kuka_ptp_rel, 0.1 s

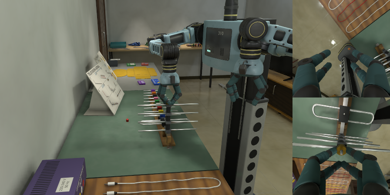R joints 80 3 -86 85 -101 87 90, 416 97 212, 1 8 -100, -99 14 0, 17, tips 19 -16 130, 19 17 131, -19 5 126, -19 -5 126. L joints 109 107 -93 132 -84 106 -30, 295 409 313, -2 1 -100, 56 -83 -1, 50, tips 19 33 131, 19 -33 131, -19 -33 131, -19 33 131. Torso joints 745. Base. Camera 864 990 579, -33 -88 -33, -93 36 -1

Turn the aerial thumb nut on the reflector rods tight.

R: PTP_REL {A1 -0.27, A2 -0.09, A3 0.27, A4 -0.06, A5 -1.11, A6 0.86, A7 12.32}
R: GRIP(2.5)
L: GRIP(49.8)
